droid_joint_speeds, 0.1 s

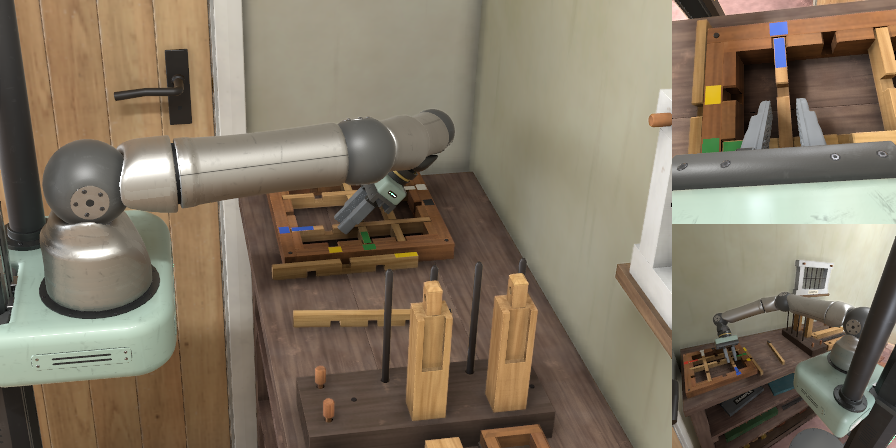R joints -4 89 66 63 -40 91 57, 444 352 41, -68 -1 -74, -1 100 0, 26. Torso joints 585. Base. Camera 157 -1336 1041, 14 85 -51, 99 -15 1

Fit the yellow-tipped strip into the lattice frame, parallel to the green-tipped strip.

[0.00, -0.23, 0.03, 0.13, 0.08, 0.19, -0.08, 0.77, -0.001, 0.000, 0.000, 0.00]
